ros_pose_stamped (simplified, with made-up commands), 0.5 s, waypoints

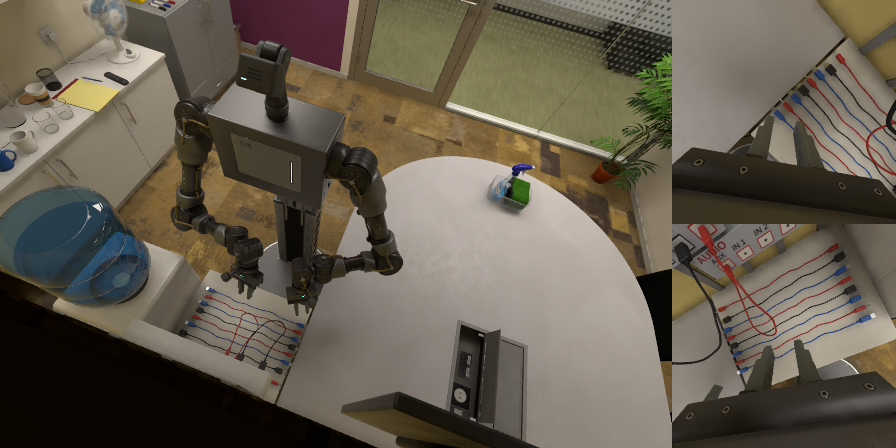R 405 7 976, 41 2 -91, -21 -97 -12, 29. L 373 217 903, 38 19 -91, 54 -84 5, 29. Base. Camera 702 331 2128, -52 -8 -85, -33 94 11
right_pose: {position: {x: 0.4051, y: 0.0066, z: 0.9761}, orientation: {x: -0.970, y: 0.116, z: -0.209, w: 0.034}}
right_gripper: {position: 0.0287}
left_pose: {position: {x: 0.3729, y: 0.2173, z: 0.9029}, orientation: {x: -0.935, y: -0.281, z: -0.213, w: 0.036}}
left_gripper: {position: 0.0288}
base: {forward: 0.0000, left: 0.0000, turn_left: 0.000}

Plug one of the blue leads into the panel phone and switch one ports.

right_pose: {position: {x: 0.3764, y: -0.0964, z: 0.8960}, orientation: {x: -0.908, y: 0.357, z: -0.220, w: -0.030}}
left_pose: {position: {x: 0.3759, y: 0.2152, z: 0.8849}, orientation: {x: -0.909, y: -0.352, z: -0.214, w: 0.059}}
base: {forward: -0.0001, left: 0.0000, turn_left: 0.000}
